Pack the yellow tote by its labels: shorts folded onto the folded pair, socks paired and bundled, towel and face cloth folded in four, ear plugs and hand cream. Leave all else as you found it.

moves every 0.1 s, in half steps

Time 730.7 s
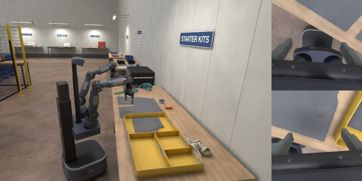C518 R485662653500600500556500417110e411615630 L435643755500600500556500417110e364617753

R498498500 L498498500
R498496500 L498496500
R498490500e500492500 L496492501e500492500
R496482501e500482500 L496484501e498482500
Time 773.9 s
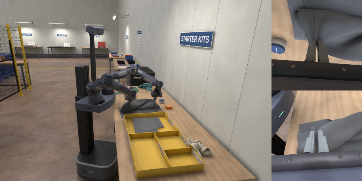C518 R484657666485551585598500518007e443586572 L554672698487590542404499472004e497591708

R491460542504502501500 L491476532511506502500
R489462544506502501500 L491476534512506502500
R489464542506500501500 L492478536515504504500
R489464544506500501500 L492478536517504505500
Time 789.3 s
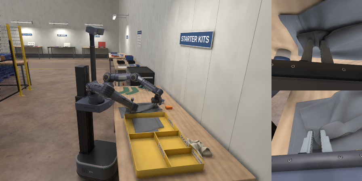C518 R487682650482549585598500521017e445605567 L556687695491584553401500484016e498607700

R498498502498500500515 L498498502500500500515
hold
R498500502
hold
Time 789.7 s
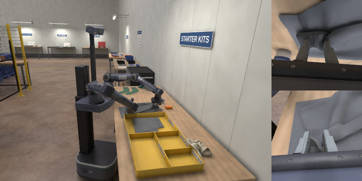C518 R487682650482550585598501521032e445605567 L556687695491584554401500484031e498608700

hold
R498498502
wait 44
R498498502500500500514 L498498502500500500514
hold
hold
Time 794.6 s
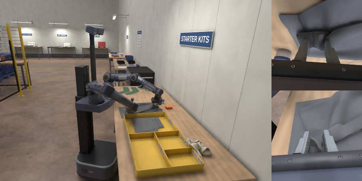C518 R487682650482549585598501521032e445605567 L556687695491584554401500484042e498608700

hold
hold
hold
R498500500500500498515 L496498501500500500515
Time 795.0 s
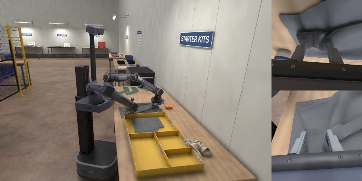C518 R487682650482549585598501521052e445605567 L556687695491584554401500484052e498608700

hold
hold
hold
hold
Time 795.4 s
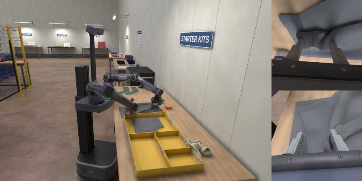C518 R487682650482550585598500521061e445605567 L556687695491584554401500484060e498608699

hold
hold
hold
hold
R498498502
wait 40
R498498502498500500503 L498498502498500500503
R500496498494500499500 L498496500494500499503
R501492494487500496505 L498492498488500498504
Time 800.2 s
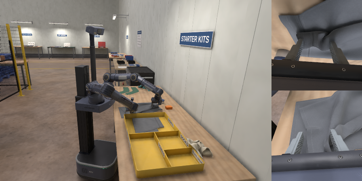C518 R487681650482551584598500521061e445603567 L556687694491585552401499484060e498606700

R500484488483500497500 L499484496486500498500
R499478484483500497503 L499476496486500498504
R503472479483500497500 L499472494485500496500
R502466477483500497500e491442518 L499466494485500496505
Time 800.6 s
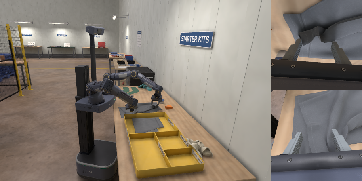C518 R487677646484562577598500520067e443593569 L556682693493590543401500484067e498598704

R502464475485500496500e489444518 L499464494488500498500
R502466477488500498503e486454514 L499468494488500498500
R501476484492500499500 L499478494492500499500
R501484492494500499500 L500484498496500499500
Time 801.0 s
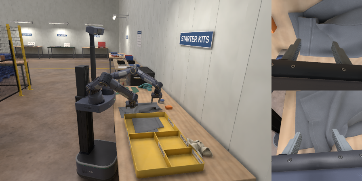C518 R488670641485569571598500520070e440582573 L557676691494594535401500485069e497591708

R500492498 L498492500498500500500
hold
L498500502
hold
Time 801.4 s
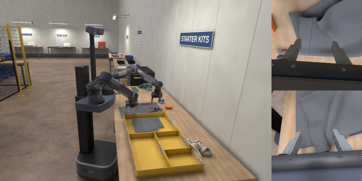C518 R488670641485570570598500520070e440581573 L557675691494594534401499485069e497591708

L498498502
hold
R500500502498500498500 L494498503
R505502507494500499500 L487500508496500499500
R512504514488500498503 L472502515494500499503
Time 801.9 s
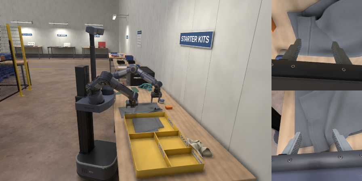C518 R489670641486572567598501520070e441581574 L555675692494594532401499485069e497589709

R524508522481502495500 L453502524491500497500
R533514527473502494500 L440504528488500498504
R535516531469502495500 L432504531486500498500
R535514531469502495500 L430504534486500498500
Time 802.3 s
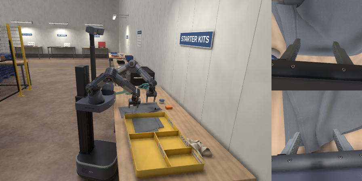C518 R497673647489585552598501519073e449575584 L542677698496597524401500485073e492575718

R535512529471502495500 L432502531488500498500
R537512528470502493504 L432504531488500498503
R537512528468502493500 L430506532486500500500
R535512529468502493500 L430504532486500500500
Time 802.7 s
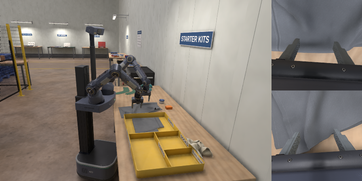C518 R505676653493595531598501517077e458571599 L527678705497599514401500485076e486564729

R537512528468502493500 L432504531486500498500
R537512528469502495503 L430504532488500498503
R535510527471502495500 L434504531488500498500
R530508523473502494500 L439502526488498500500
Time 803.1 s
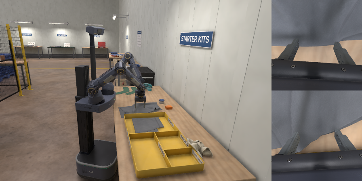C518 R513679659498600509599501516080e465569618 L513679712499600503401500485079e479557738

R521506519481502495500 L455502520492498499500
R514504512487500496500 L469500511494500499500
L486500504
R500498500
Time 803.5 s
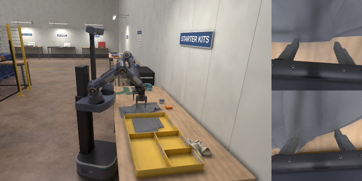C518 R516680662500600500599500515080e468570627 L508680714500600499401500484079e476555742

hold
hold
hold
R498506502 L498504500500500500503
R501514504500498500503 L500512498500498500504
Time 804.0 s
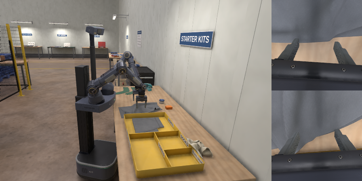C518 R516681662500600501599500516080e468570627 L508680714500600500401499484079e476555742

R503522506 L502520498
R505526507500498500505 L502526498500498500506
R504528510500496500500 L502528498502496500500
R504528510 L501528496
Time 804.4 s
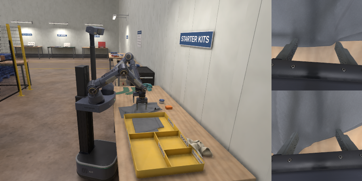C518 R518687664499600500598501518085e471575629 L508687713499600500402500482085e481558739

R505528507500498498500 L501530496500498500500
R505528507500496498504 L502528498500496500504
R504530510500496500500 L501528496
R505528507 L501528496500498498500
